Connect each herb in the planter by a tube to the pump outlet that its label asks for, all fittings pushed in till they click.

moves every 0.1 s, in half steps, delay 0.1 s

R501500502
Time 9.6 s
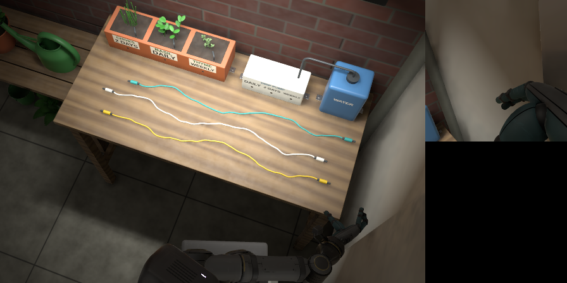C569 R608851329500554584600492505080t513490603i518589604m503590605e504820285

Rm500499500
Ri498500500m500484499
Ri496500500m500463488
Ri496500500m501453468
Ri497500500m502464463
Rm501484473
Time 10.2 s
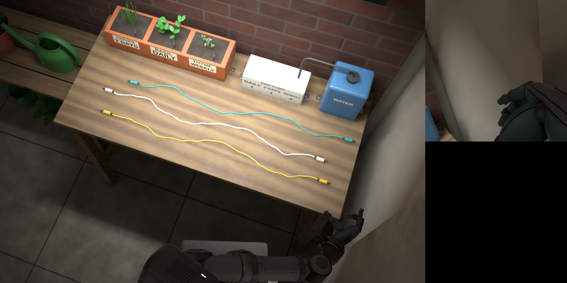C569 R608851329500554584600492505065t513490603i514589604m504545585e504820285

Rm501496488
Rm500499494
Rm500500496
Rm500500497 B500502499
B502506498
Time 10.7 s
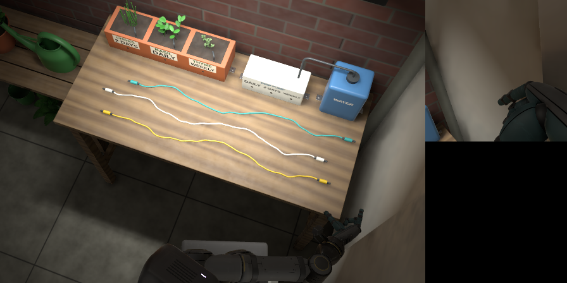C569 R608851329500554584600492505061t513489603i513589604m505537563e504820285

B504513496
B506521494
B508528492
B510534490
B512540488
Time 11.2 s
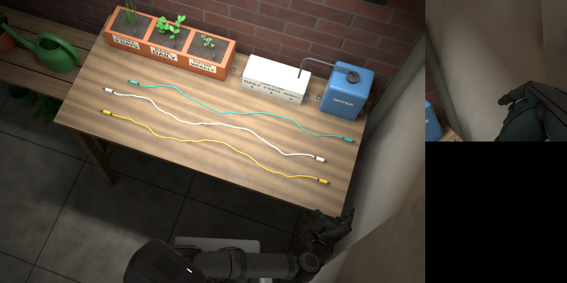C569 R600851330502554584600492503061t513489603i513589604m505537562e497820287

B514547487
B516553485
B517557483
B518561481
B520566481
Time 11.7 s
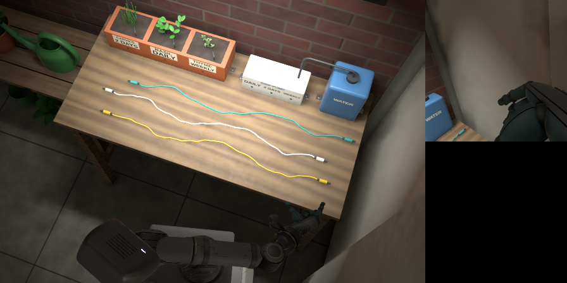C569 R578851335506554584600492498061t513489603i513589604m505537562e475820297

B521570480
B522572479
B522574478
B523576478
B523577477
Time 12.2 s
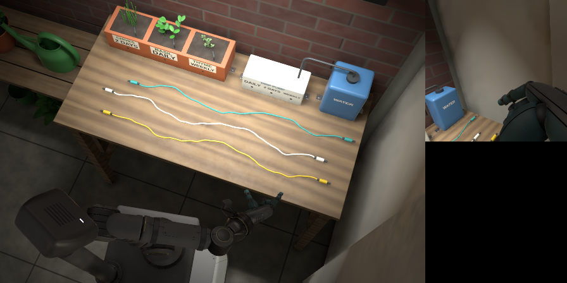C569 R547851343512554583599492491061t513489603i513589604m505537562e442820313

B524577477
B524576477
B523575478
B522573478
B521571479
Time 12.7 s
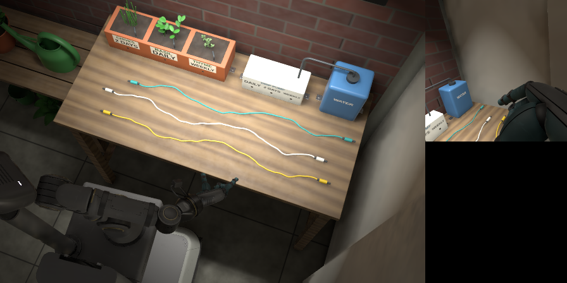C569 R515851355518554582598492483061t513489603i513589604m505537562e408820333

B521568480
B520565481
B518560482
B516555484
B515550486
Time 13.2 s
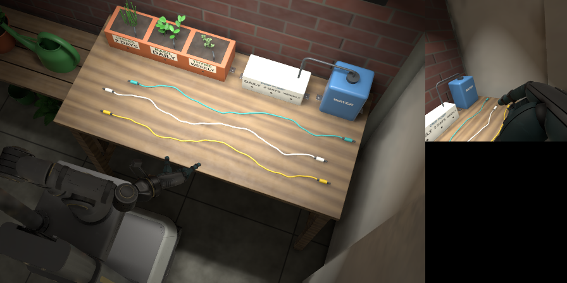C569 R488851367524554581597492477061t513489603i513589604m505537562e379820352

B513545487
B511539488
B509532490
B508525493
B506518495
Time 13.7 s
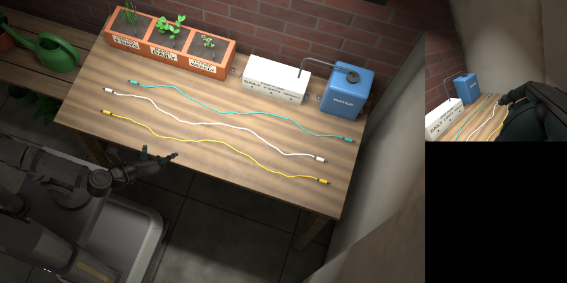C569 R472851375527554580596492473061t513489603i513589604m505537562e361820366

B503511497
hold
hold
hold
hold
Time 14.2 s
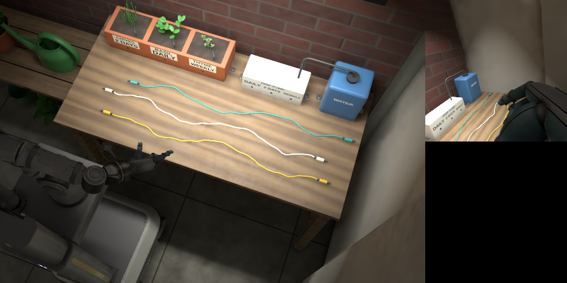C569 R469851377528554580596492472061t513489603i513589604m505537562e357820369

hold
hold
R503506500497500500500
R504516498492500504500
R506534495486502509500
R508552489478504514500e512494494
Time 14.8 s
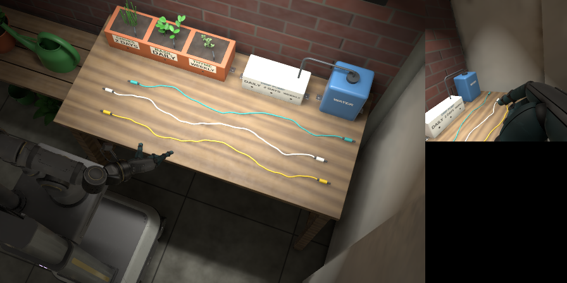C569 R470852376527556578596492472061t513489603i513589604m505537562e358820369

R509570481468504516500e515492489
R509584474459502519500e521490485
R509592467450502521500e525488489
R509598460441500519500e531488488
R511600454433498518500e535486489
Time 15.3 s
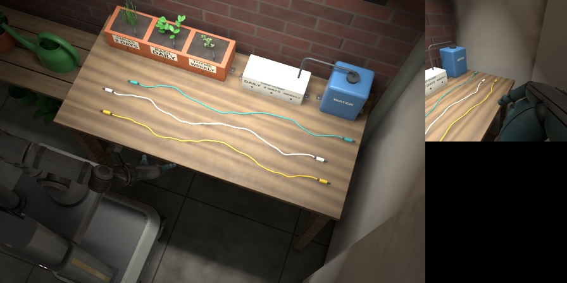C569 R471868371521576561596497472061t513489603i513589604m505537562e361818367

R512596449426492513500e540486489
R518588449420484508500e544486490
R524578453417476502500e549486491
R533566465416466496500e552488493
R542554483418454487500e555488496
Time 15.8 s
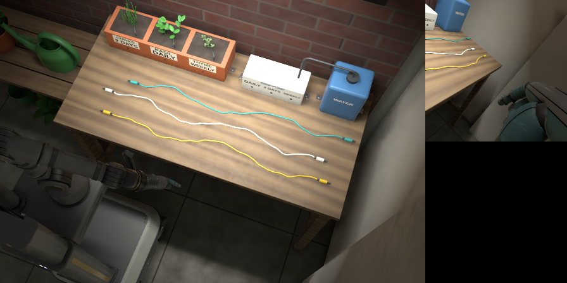C569 R474887359512598515598491483061t513489603i513589604m505537562e369815365

R549542511424442482500e557490497
R554534544436434476500
R556528586453426473500e560494502
R549526630474422474500e562496506
R528528672497414480500e563498509
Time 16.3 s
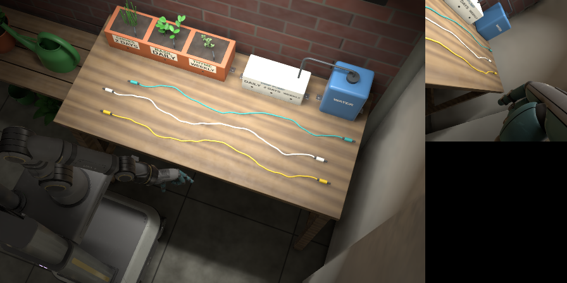C569 R484895364529593477592479532061t513489603i513589604m505537562e381813364

R493536700515410493500e562500513
R452548712526406509500
R411556710533406529500
R378556698539412548500
R358546674538424567500
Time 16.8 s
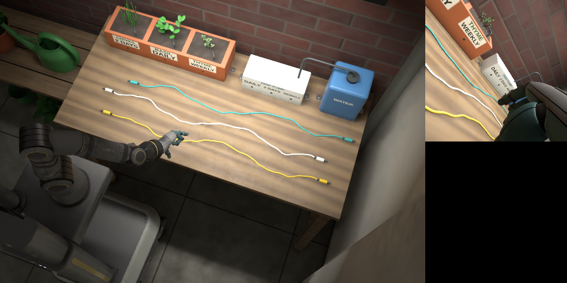C569 R479904405533594510557471577061t513489603i513589604m505537562e393813367

R355530642534440579500
R363516610526454583500e552514513
R376504583519464583500e549514508
R389494560510470579500e545514503
R402488543501474573500e539512504
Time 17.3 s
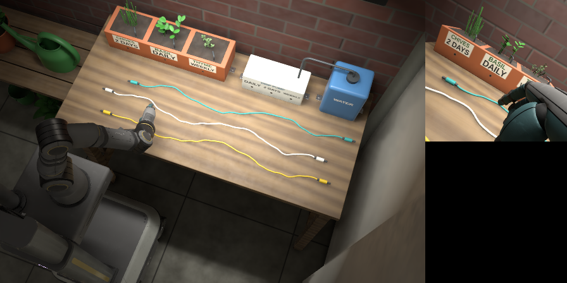C569 R449909431473591532538479590061t513489603i513589604m505537562e404815371

R416486530496478564500e535510503
R431486519493482554500e529510501
R445488512493486544500e523508502
R460490508494488532500e517508500
R472492504495492521500
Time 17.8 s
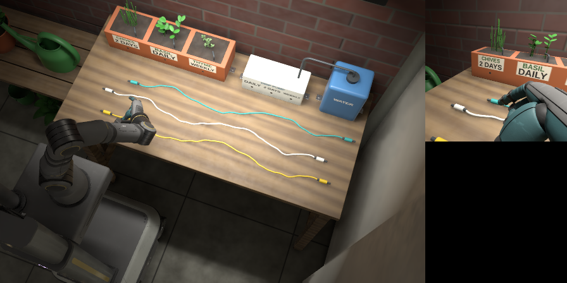C569 R431906436435573523530496595061t513489603i513589604m505537562e411817372

R486496502496496512500
hold
hold
hold
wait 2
R495512504t500506501i500495501
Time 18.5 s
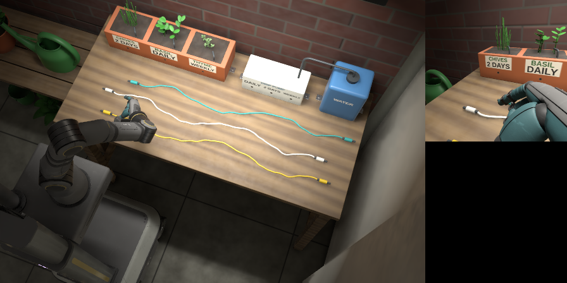C569 R429905436430568520527500596061t513489603i513589604m505537562e412818372

R490524507t500509500i500490498
R485534511500502500500t500512495i500487493
R482538511t500513488i500486486
R481538513t500511487i500489489
R479538512500502500500t500511491i500490494
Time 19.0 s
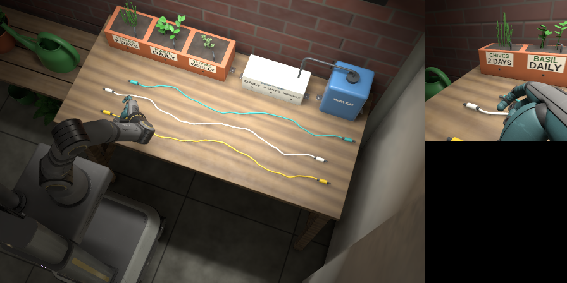C569 R426910438430568520528500596035t513506597i513570595m505537562e415819373

R482538511500504500500t501511496i501492499
R482538511t500504499i500497499
R482538511500504500500t501514496i502487495m500500498
R483538513t500502500i500498500m501500500
R482538511m500500501
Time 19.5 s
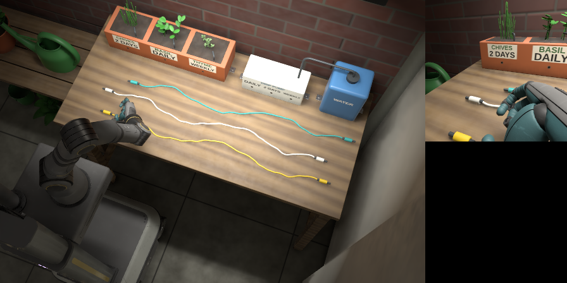C569 R422918440430568522530500595014t514520590i515557589m505537561e420822374

R483536510501502498500t500498500i500500501m500500501
R487526508t500499500i500502500
Ri500501500
hold
hold
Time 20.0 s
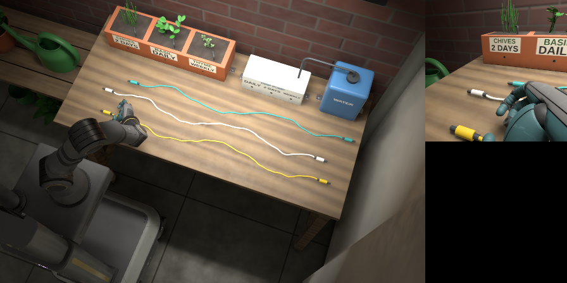C569 R419924442431568523531499595017t514519590i514560591m505537562e424825376

hold
hold
hold
R503498502
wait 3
R500500500
hold
hold
R485512504
R467524508499502502500
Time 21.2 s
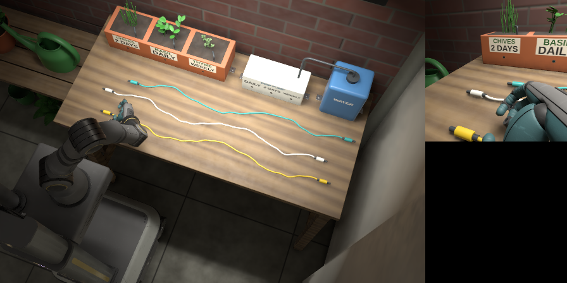C569 R420924442431568523531499595017t514519590i514560591m505537562e424825376

R456532513e524518505
R457534511
R467534511
R477532508
R486524505
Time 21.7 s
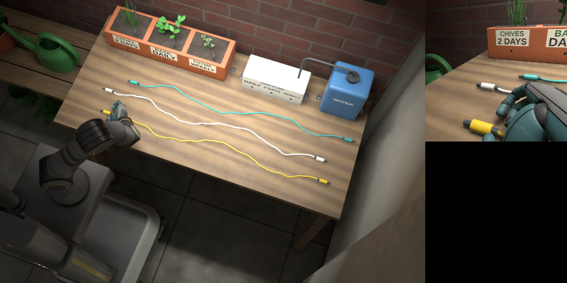C569 R412930444430568523532500595017t514519590i514560591m505537562e428828377

hold
hold
hold
hold
Rt501505500i501495500
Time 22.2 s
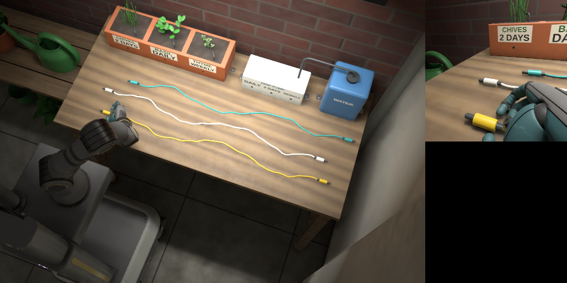C569 R411932444431568523532500595017t514519590i514560591m505537562e431831378

hold
hold
Ri500496500
Rt500502500i500496500
Rt500502500i500496500
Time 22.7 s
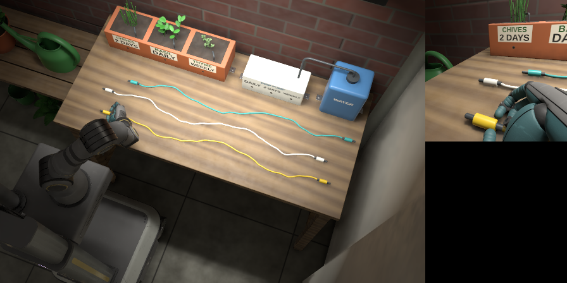C569 R411932444431568523532500595009t515524590i515554591m505537562e431831378

Rt500503500i500496500
Rt500503500i500496500
Rt500501500i500496500
Rt501509495i502491495m500500499
Rt503521488i505481487m500500497
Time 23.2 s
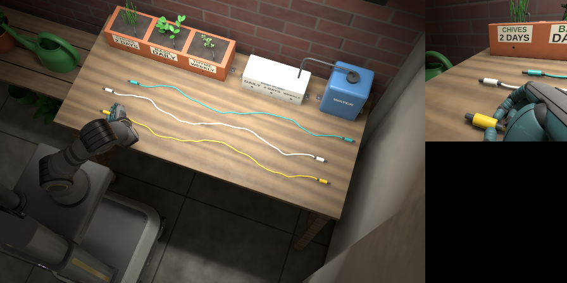C569 R411932444431568523532500595004t515526591i515549592m505537562e430831378

Rt505529479i507475478
R502494501500502500500m500500497
R503480502500508500500m500500497
R512462507498516499500
R523444512498526499500t504526481i506476480m500500497
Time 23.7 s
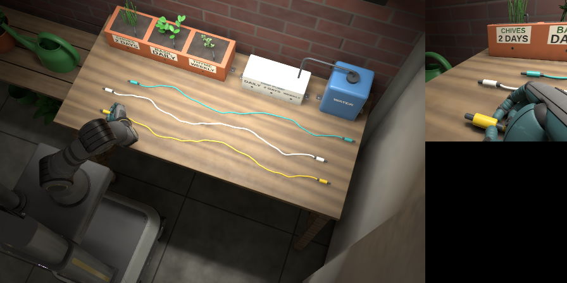C569 R411931445431568525534500594002t514528591i515549592m505537558e430830378

R543436516496536499500t504523484i506478483
R564442517496544499500t503520486i505480485m500500498
R584456517496548499500t503518489i504482488m500500498
R597474519497548498500t502516491i503484490m500500498
R605488519495550496500t502514492i503485491m500501498
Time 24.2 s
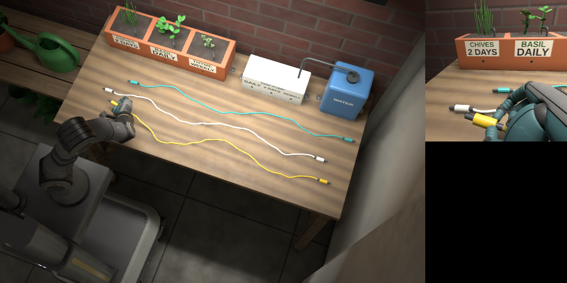C569 R422920448441570540558502582002t514528591i515549592m505537554e418821375

R605496522495550496500t502513492i503486491
R605500522494550498500t502513493i502487492
R605500522494550498500t502514492i502486491
R605500522495550496500t502516491i503485490
R605500522495550496500i503484489
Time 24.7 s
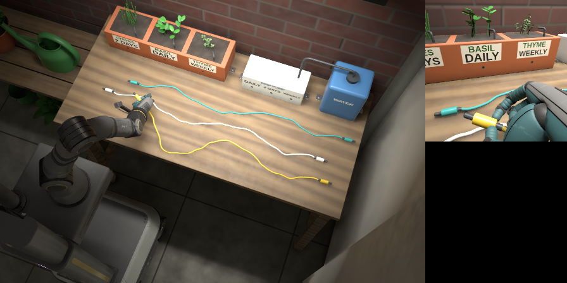C569 R444919453458572555582504557003t514528591i517548592m505538553e418821375

R604500524495550496500
R604498524495550496500t503517491
R604498524495550496500
R604498524495550496500
R604500524495552496500
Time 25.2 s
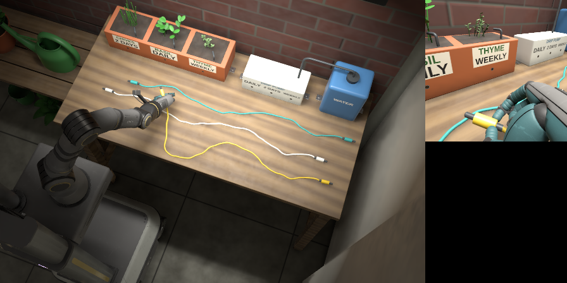C569 R466919458481575564597504525002t514528591i515548592m505538553e419823382

R604500524495552496500
R602504527494552498500
R595508532494550498500
R585514540494550495500
R568522549494548495500
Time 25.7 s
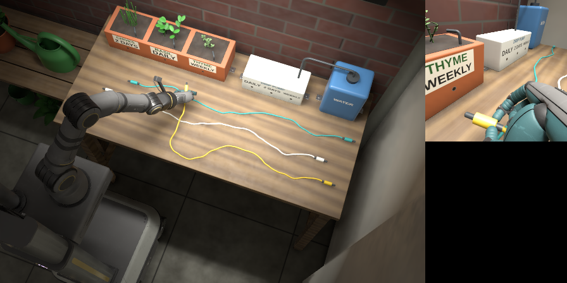C569 R488921463504577563599504489002t514528591i515548592m505538553e417829397

R550522556495542494500
R530520557496532495500
R515512548499522494500
R506506529
R502502514500506497500
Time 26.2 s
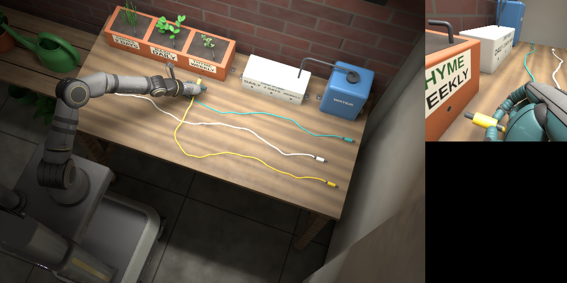C569 R497925473521579558594501465002t514528591i515548592m505538553e401849423

hold
hold
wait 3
R500500497
R501500496
hold
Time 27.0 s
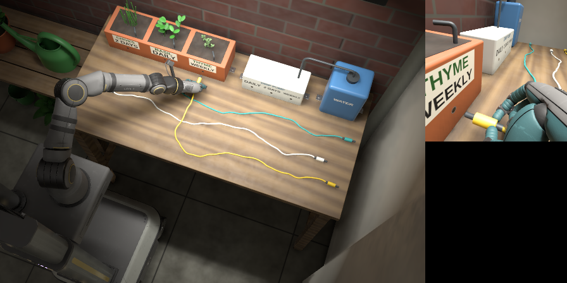C569 R497926474522579557593500464002t514528591i515548592m505538553e398853425

hold
hold
R506498509497500500500
R507498518496500502500
R509498521
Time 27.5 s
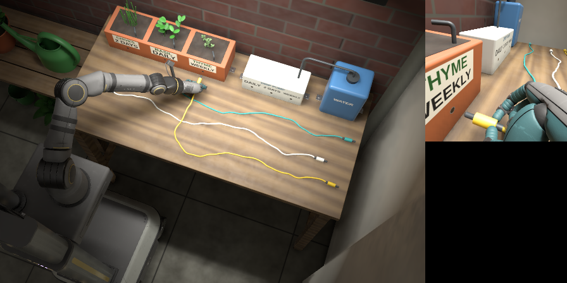C569 R497926474522579557593500464002t514528591i515548592m505538553e399853425

R506500519
R505500516
R505500514
R505498514
R505500511
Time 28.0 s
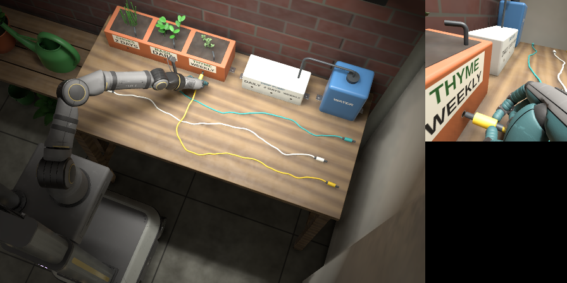C569 R498926478522580556593500464002t514528591i515548592m505538553e398858427

R503500510
hold
hold
Rt504517490i504483489
hold
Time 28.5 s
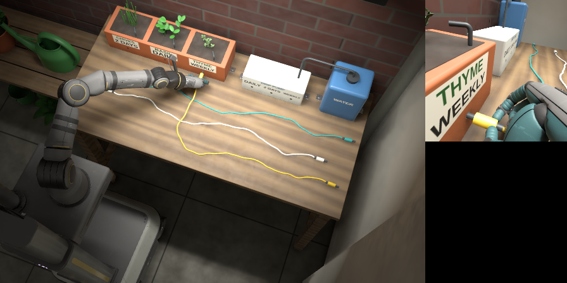C569 R499926479522580556593500464002t514528591i515548592m505538553e399859428

hold
R501498506
R502498511t503518489i504483488
R503498517
R503500520
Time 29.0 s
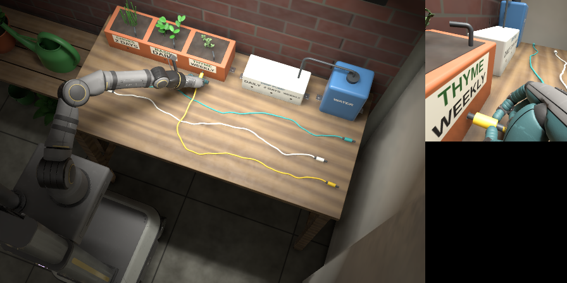C569 R499925479522580556593500464002t514528591i515548592m505538553e399860428

R504500525
R504500525
R504500528
R506500529t505518490i504482487
R506500529t506519489i504481486
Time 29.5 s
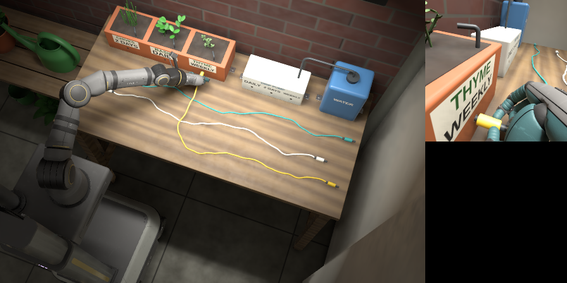C569 R499925482522580556593500463002t512529590i515549592m505538553e399863429

R505500524
R505500524t505519489
R504500522i505480485
hold
Rt507520488i505479485
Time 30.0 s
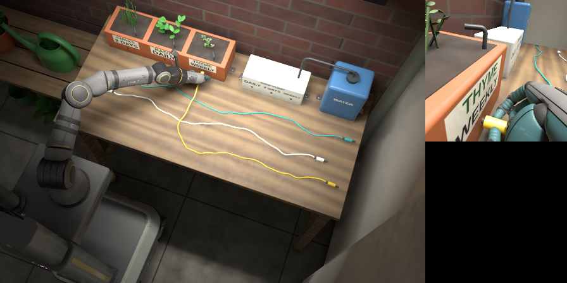C569 R500926484522580556593501463002t511529589i515549592m505538553e400865429

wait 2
R502500511t503511495i502488494
R501500506t500500499i500499500
R500500503t500499500i499501500
R500500497t501498500
R498500486t501498500i500502499
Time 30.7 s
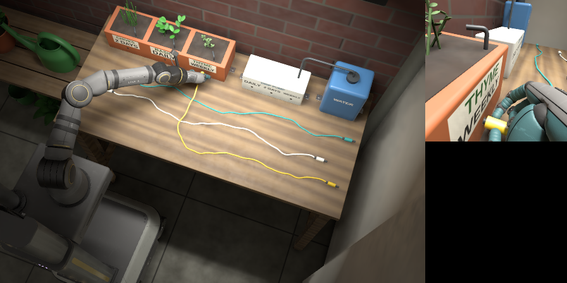C569 R500926484522580556593500464004t510527589i516550593m505538553e400864429

R494498474t500497500i499502499
R490500466t500496500i499503499
R488500466i499502500
R489502475t501499501i499503500m500499503
Rt503501501i500502500m500500505
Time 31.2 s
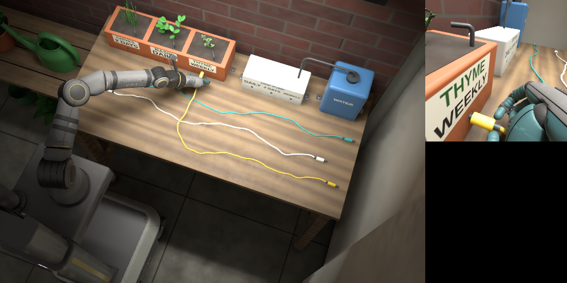C569 R498926479522580556593500464010t511523589i515553592m505538553e399860428

Ri500501500m500500505
Rm500500505
Rt502501500m500499504
Rm500499504
Rt501504500i501495500
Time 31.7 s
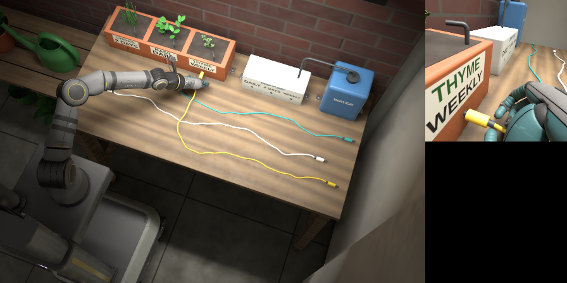C569 R498926478522580556593500464009t514524590i515555592m505537560e398858427

hold
Ri500495500
Rt500502500i500495500
hold
Rt500502500
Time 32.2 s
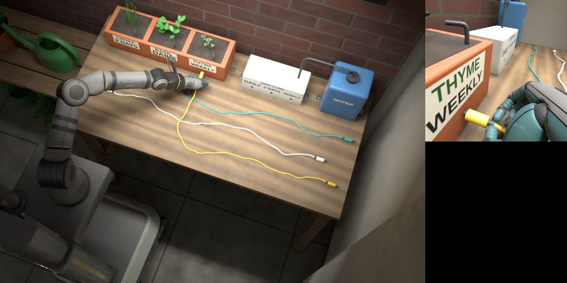C569 R498926478522580556593500464001t515528590i515548592m505536562e398858427

Rt500503500
Rt500503500
Rt501507496i502491495m500500499
Rt502515490i504483488m500500497
R502500501t502517489i504482487
R502500504t502514492i503485490m500500497
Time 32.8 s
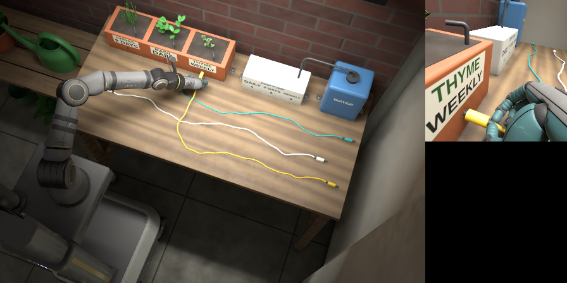C569 R498926478522580556593500464000t515531590i516546592m505536560e398858427

R502500507t501511494i502488493m500500497
R503500512t501506497i502492496
R503500517t500504498i501494497m500500497
R504500522
R503498527m500500497
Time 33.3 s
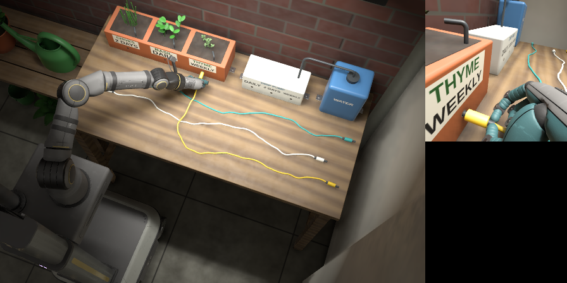C569 R498926478522580556593501463000t515530590i517546592m506536556e398859428

R503500527t501506498i501493497
R503500527t502508497i502492496m500501498
Rt502509496i502490496
R502502521i501490495m500501499
Rt502512494i500489494
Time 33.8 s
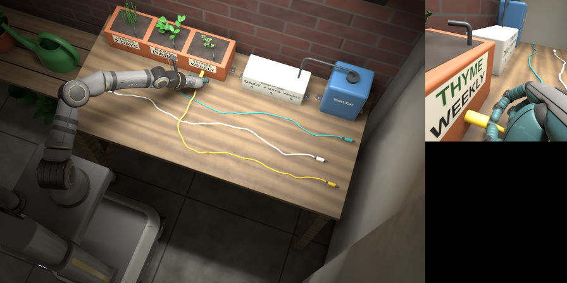C569 R499926479522580556593501463000t514530590i517545591m506537553e399861428

Ri502489495
hold
Rt502511495
R501502513t502506497i501495497m500500502
R500502507t501497500i499506500m500499506
R500500503t500490501i498514501
R502498497t500487503i498515502m500500505
R503492492500496500500i498514502m500500502
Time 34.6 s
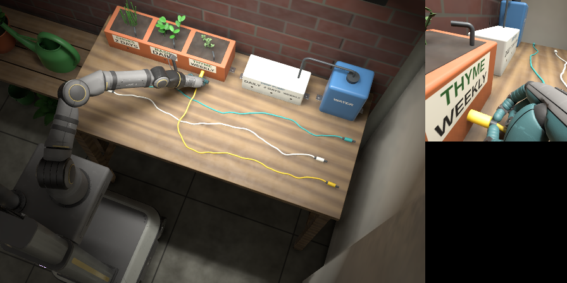C569 R498926480522580556593500463003t514528589i515550590m506537558e399860428

R501482488500490500500t500496500i499505500m500500504
R499466487502482501500i500501500
R495454484502474501500i500498500
R483444483503464502500
R465442480505458504500
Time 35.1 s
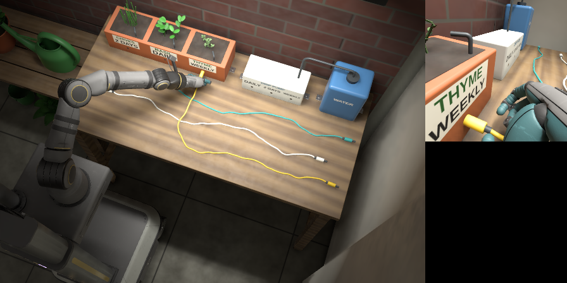C569 R498922478517580558596501471018t514518591i514561592m506537562e403851423

R446450483505452504500
R428464487505450504500
R417480492506448502500
R413492494506448502500
R411498492508448503500
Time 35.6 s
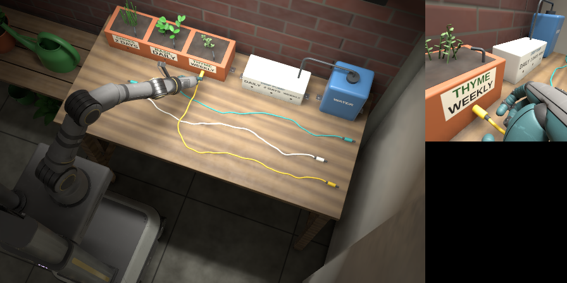C569 R487914474496578562600503502018t514518591i514560592m506537563e418831399

R411500492506448505500
R411502492506448505500
R413504494506450505500
R413506494506450505500
R413506494506450505500
